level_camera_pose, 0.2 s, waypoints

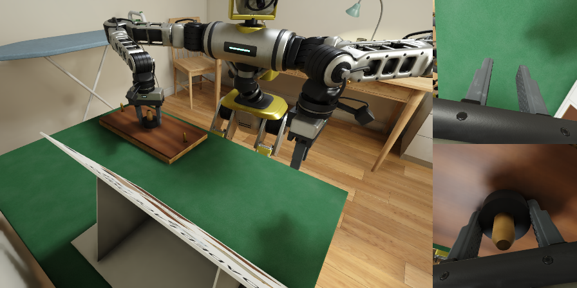R -227 431 722, 0 100 0, -100 0 -1, 54. L 196 327 398, 0 100 0, -59 0 -81, 30. Base. Camera 474, 2 59 81, 100 -3 0
R443608431500600500400500499054 L549582350500600500441500419030 B500500500

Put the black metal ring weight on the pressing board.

R443608431500600500400500499080
